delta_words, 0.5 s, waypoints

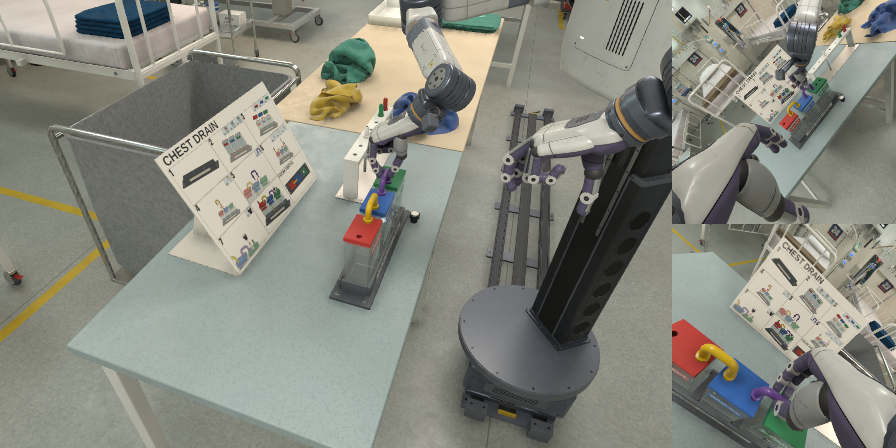R 109 531 832, 0 100 0, -96 -1 30, 6, tips 15 35 124, 24 57 125, 6 56 125, -10 40 61, -20 38 57. L 298 365 519, 0 100 0, 77 0 -64, 81, tips 15 2 125, 24 -95 125, 6 -95 126, -10 -40 66, -21 -38 59. Camera 724, 0 63 77, 100 0 0

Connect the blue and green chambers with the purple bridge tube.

R down 1 tipaway 0 open 25t500486500i500515500m500516500r500500502l500500501 L right 0 close 1t500500500i500500500m500500500r500500500l501500500
